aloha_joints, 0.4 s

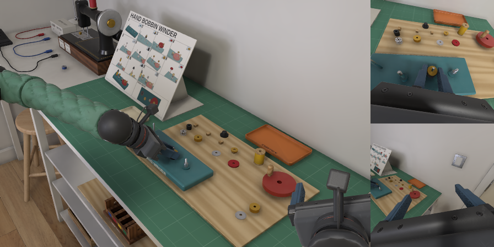R joints 13 56 20 138 -114 60 -10, 627 -396 300, 89 42 -17, 45 -79 43, 110. L joints 79 50 -85 131 -144 71 70, 717 99 50, 73 -23 -64, -30 -95 0, 25. Torso joints 499. Camera 129 -547 716, 59 60 -54, 71 -70 1
[1.371, 0.875, -1.485, 2.284, -2.521, 1.231, 1.227, 0.23, 0.232, 0.971, 0.355, 2.408, -1.986, 1.045, -0.175, 1.00, 0.499]

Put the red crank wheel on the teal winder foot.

[1.371, 0.875, -1.485, 2.284, -2.520, 1.231, 1.227, 0.35, 0.232, 0.971, 0.354, 2.408, -1.986, 1.045, -0.175, 1.00, 0.499]
